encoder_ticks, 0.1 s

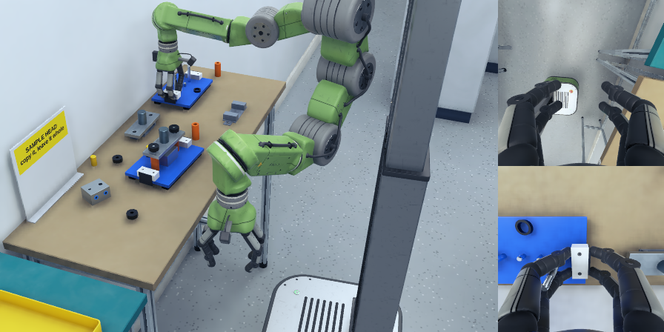R joints 4 25 30 40 39 -116 -51, 616 -239 932, 0 0 -100, 8 100 0, 22, tips 18 -19 147, 18 19 147, -18 19 146, -18 -20 146. L joints 65 -23 52 88 109 160 -133, 223 505 986, 0 0 -100, 100 6 0, 60, tips 18 38 147, 18 -38 147, -18 -38 147, -18 38 147. Torso joints 828. Base. Camera 4 1370 1836, 17 -80 -57, -97 -23 2
2099,2329,2395,2498,2489,725,1470,22,18,-19,147,18,19,147,-18,19,146,-18,-20,146,2791,1792,2639,3047,3290,3873,538,60,18,38,147,18,-38,147,-18,-38,147,-18,38,147,828,0,0,2048

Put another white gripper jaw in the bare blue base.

2099,2332,2381,2498,2479,742,1460,7,18,-4,141,18,-3,138,-18,-2,138,-18,1,138,2791,1790,2644,3045,3286,3876,535,60,18,38,147,18,-38,147,-18,-38,147,-18,38,147,827,0,0,2048
